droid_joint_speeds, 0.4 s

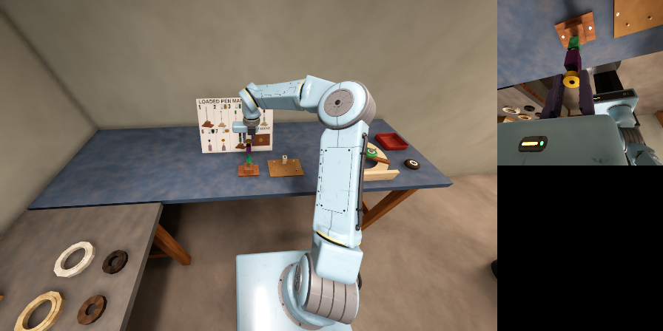R joints 18 43 54 87 -59 82 -159, 596 128 1035, -1 0 -100, -6 -100 0, 23. Torso joints 521. Camera 19 179 1507, 67 -5 -74, -7 -100 0

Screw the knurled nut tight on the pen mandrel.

[-0.15, -0.14, -0.28, 0.05, 0.27, -0.14, 1.54, 0.99, 0.000]
